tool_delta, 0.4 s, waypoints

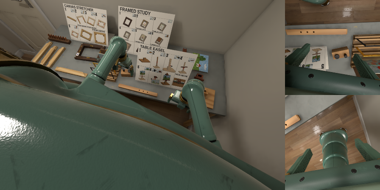R 208 621 205, 0 100 0, 87 0 -50, 110. L -122 621 454, 0 100 0, -87 0 50, 110. Base. Head 30 66. Camera 1655, 0 91 40, 100 0 0

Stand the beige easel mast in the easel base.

R500500599 L500500599
